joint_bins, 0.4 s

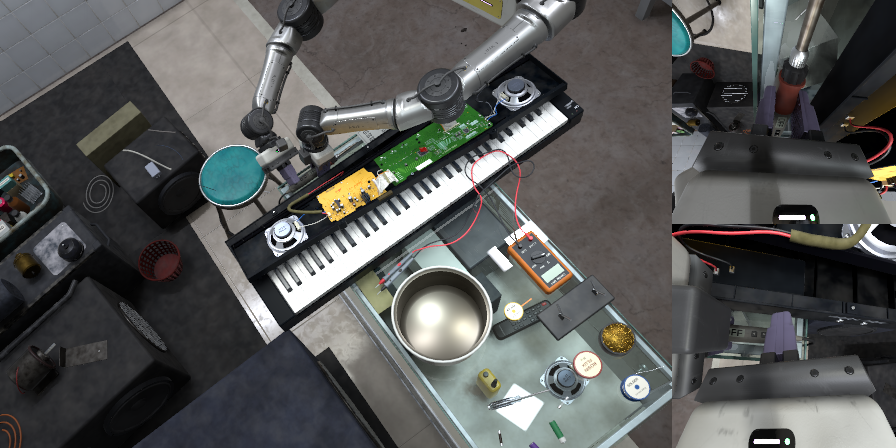R joints 73 20 -79 45 -52 53 -92, 732 -88 50, 22 80 -56, 96 -6 29, 0. L joints 83 -7 -98 45 81 -77 41, 649 -69 18, 15 6 -99, 22 97 9, 22. Torso joints 370. Base. Camera 1081 688 1476, -20 -38 -90, -65 74 -16

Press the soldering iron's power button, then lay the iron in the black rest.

128 126 128 126 128 128 128 0 128 128 128 128 128 128 128 1 128 128 128 128
